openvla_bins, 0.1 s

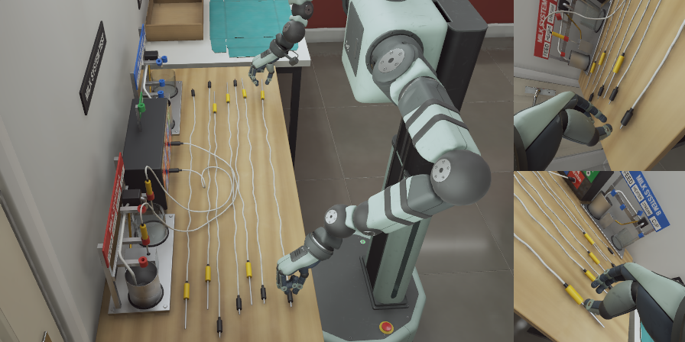R 17 -295 1766, 0 72 70, -100 1 -1, 20, tips 13 23 104, 20 56 106, 5 56 105, -8 34 55. L 75 262 1172, 0 92 40, 100 -2 6, 0, tips 13 -30 103, 14 -48 104, 5 -36 62, -9 -34 55. Base. Camera 1039, 1 -73 -68

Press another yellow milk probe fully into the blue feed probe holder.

128 129 128 128 128 128 65 128 128 128 128 128 128 128 128 128 128 128 128 128 128 129 128 128 128 34 128 128 128 128 128 128 128 128 128 128 128 128 128 128 128
